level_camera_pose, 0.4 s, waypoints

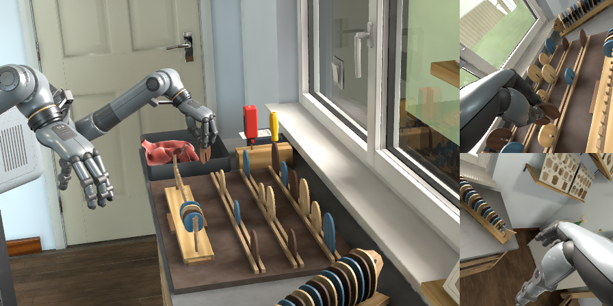R -304 519 1253, 0 100 0, 79 0 -61, 96, tips 17 -13 122, 29 106 123, 6 107 125, -18 107 121. L -117 713 2047, 11 99 -3, -87 12 48, 0, tips 16 -38 123, 24 -54 126, 6 -55 124, -13 -41 58. Base. Camera 1727, -2 34 94, 100 5 0
R424630563500600500579500439096t500500500i500500500m500500500r500500500 L471678762511599497413512548000t500500500i500500500m500500500r500500500 B500500500

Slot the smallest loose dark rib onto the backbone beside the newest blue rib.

L466678733508599490443513581000t508461479i498523489m500517490r500499498
